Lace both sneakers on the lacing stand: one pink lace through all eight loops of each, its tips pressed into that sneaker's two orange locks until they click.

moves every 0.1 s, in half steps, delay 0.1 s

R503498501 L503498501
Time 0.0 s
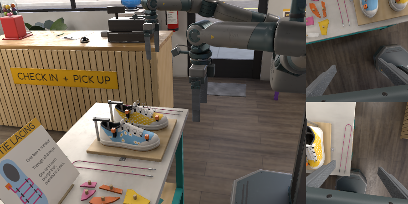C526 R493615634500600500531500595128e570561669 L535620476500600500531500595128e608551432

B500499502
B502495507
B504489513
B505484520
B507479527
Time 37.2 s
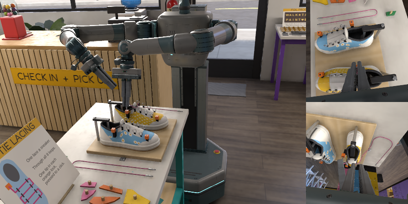C526 R445638582564575484526499597012e376589674 L459653559491594467403500525005e549582568

L501518504
L501518504
L501520504
hold
hold
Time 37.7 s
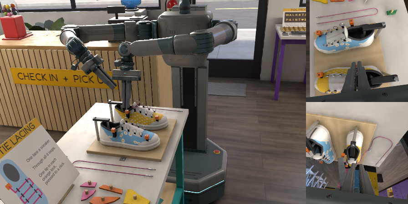C526 R445638582564575484526500597012e376589674 L459655559492594467403500525005e549583568

L501510504
hold
hold
L501508504
L501504504500500500510
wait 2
R503496503
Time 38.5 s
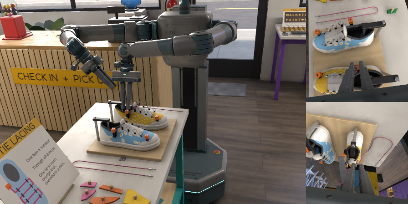C526 R445638582564575484526499597012e376589674 L459656560492594467403501525015e548584568

L505492502501500502500
L510478504501498502500
L517460510503496501503
L538444524506486504500
R503498503498498501516 L560436541509476505500
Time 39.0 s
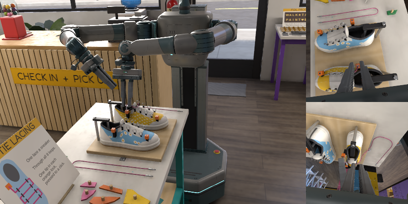C526 R445638582564575484526499597012e376589674 L460652560492594467403500524018e549582568

R510496504495494504500 L586442558513462510500
R519492505490486506500 L606456571515450511500
R526490507483476511500 L624472582519436514500
R531488507476464516500 L635486590522428513500
R533488508470454521500 L641494592524424512500
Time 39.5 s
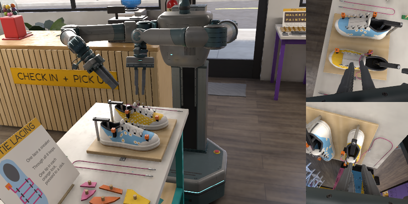C526 R447637582562577484517506598028e376589673 L478643573493596474401490493018e562576564

R536486509463446526500 L641498594523424510500
R539486510460438529500e510482466 L641502594523424508500
R539486510460432529500 L640506595522422506500
R539484510460428529500 L630520588521422504500
R539486510462426528500 L616538578522422502500
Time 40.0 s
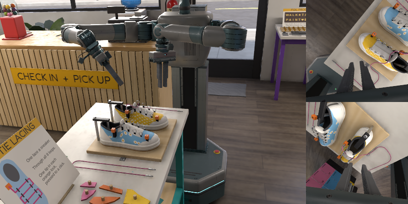C526 R454634584553584487474531591028e378586668 L506643591496599485419488442018e580578559

R538486508462426528500 L593568564522426500500
R536486509464426529500 L572594551520428501500
R538486508468428528500e516478455 L554612538517438500500
R536486509471432525500 L542614528513450499500
R536488509477440522500 L531606524510464498500
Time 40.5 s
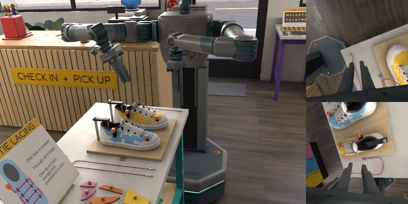C526 R461632585542590489427540556028e381583660 L522659602499600497457497410018e592589556

R534488510481450518500 L525594518506476498500
R529488508486462514500 L519574514504486499500
R525490507490472508500 L513556512e510542503
R517492506493484505500 L509532507500496500500e509524501
Le504510500
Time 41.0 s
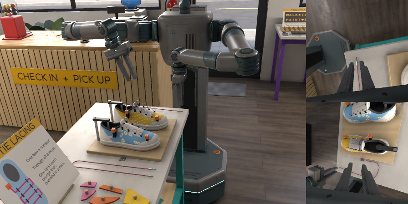C526 R467630587535593491411536526028e384580653 L526676605500600501470501404018e595604556

L503504503
hold
hold
hold
L503518501501506502500
L504538500501512502500
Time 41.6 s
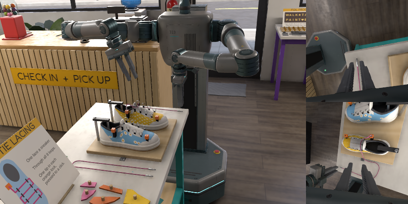C526 R468630587535593490410536524028e384579652 L526677605500600500471501404018e595605557

L504550500499514503500
L504550499
L503538501498506501500
L503522501
L503510501
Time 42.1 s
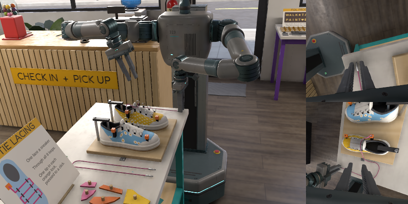C526 R468630587535593490410536524028e384579652 L527686605499600500464500407018e597611557

L503504501500500500482
hold
hold
hold
L500494500
L499480498501504502500
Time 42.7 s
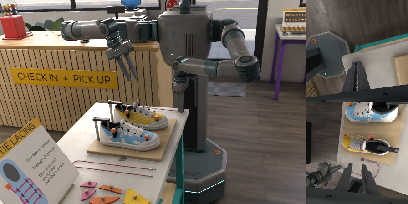C526 R468630587535593490410536524028e384579652 L527687605500600500464500407005e597612558

L497458497500510506500
L489432494501522513500e521448494
L481410490501536519500
L469392482500554528500
R503498501 L461384477500568537500
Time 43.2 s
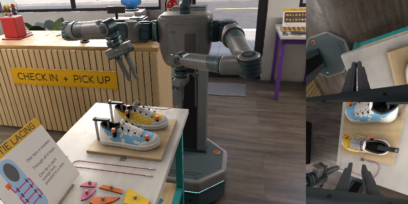C526 R468630587535593490410536524028e384579652 L525678604494600501455498411005e599606557

L453384469496578545500
L445392464492582549500
L431408457484584552500e568492509
R503500501 L417428449479584554500e555512508
R509506501 L405452441473582556500e538536508
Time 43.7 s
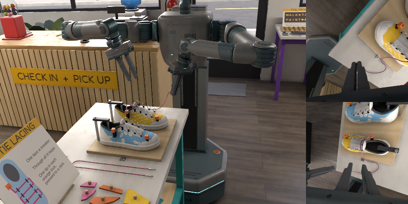C526 R468630587535593490410536524028e384580652 L515656597468594508420477445005e613597557

R519516499 L396468434469578558500e525552507
R531526496 L392478431468570554500
R541536494501498502500 L395484432468560549500
R548544496 L405490441473546541500
R552546494 L416492447479534532500
